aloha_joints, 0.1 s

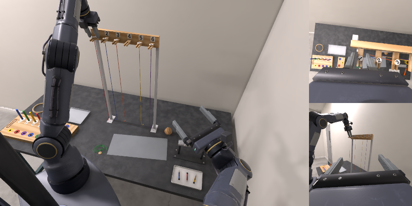R joints 30 28 25 100 72 78 45, 482 -99 547, 12 98 17, 98 -15 16, 110. L joints -30 27 -105 48 30 94 164, 416 524 665, 32 26 -91, 63 -77 0, 33. Torso joints 589. Camera 92 -375 1001, 48 59 -65, 79 -61 3
[-0.531, 0.477, -1.837, 0.843, 0.527, 1.635, 2.855, 0.30, 0.530, 0.480, 0.443, 1.741, 1.252, 1.366, 0.788, 1.00, 0.589]

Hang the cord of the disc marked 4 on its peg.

[-0.640, 0.469, -1.914, 0.903, 0.496, 1.622, 2.848, 0.30, 0.530, 0.480, 0.443, 1.742, 1.252, 1.366, 0.787, 1.00, 0.589]
